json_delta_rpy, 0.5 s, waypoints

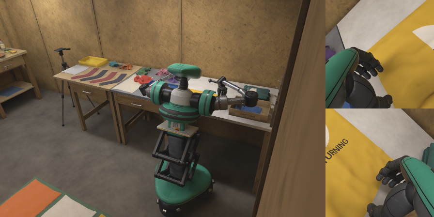R 494 -182 82, -8 5 -100, 100 3 -8, 47, tips 15 16 124, 21 78 125, 4 78 125, -13 78 122, -28 80 109. L 517 170 81, -8 -3 -100, -99 15 7, 47, tips 15 -16 124, 21 -78 125, 4 -78 125, -13 -78 122, -28 -80 109. Base. Camera -1395 -652 1164, 74 42 -53, 46 -89 -5

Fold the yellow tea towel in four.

{"right": {"position": {"x": 22.8, "y": 4.9, "z": -22.0}, "rotation": {"roll": 1.6, "pitch": -5.8, "yaw": -3.3}, "thumb": {"thumb_x": 0.1, "thumb_y": -0.1, "thumb_z": 0.0}, "ring": {"ring_x": 0.0, "ring_y": 0.1, "ring_z": 0.0}, "little": {"little_x": 0.1, "little_y": 0.2, "little_z": 0.0}}, "left": {"position": {"x": 22.3, "y": -4.3, "z": -20.8}, "rotation": {"roll": -2.2, "pitch": -4.8, "yaw": 1.4}, "thumb": {"thumb_x": 0.1, "thumb_y": 0.2, "thumb_z": 0.0}, "ring": {"ring_x": 0.0, "ring_y": -0.1, "ring_z": 0.0}, "little": {"little_x": 0.1, "little_y": -0.2, "little_z": 0.0}}, "base": {"forward": 0.1, "left": 0.2, "turn_left": 0.0}}
